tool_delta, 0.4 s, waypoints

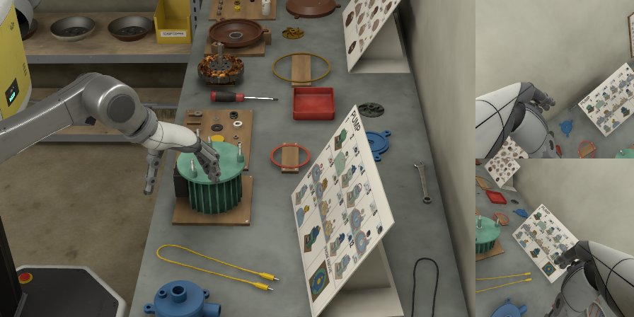R -147 892 1159, -2 100 0, 93 2 36, 104, tips 9 -10 133, 25 112 135, 7 113 135, -11 113 131. L -39 622 1601, 0 100 0, -100 0 6, 104, tips 9 10 133, 25 -112 135, 7 -113 135, -11 -113 131. Base. Camera 1246, -2 59 81, 100 4 0

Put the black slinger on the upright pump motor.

R583543628498499460500t500500500i500500500m500500500r500500500 L500500500 B500500500
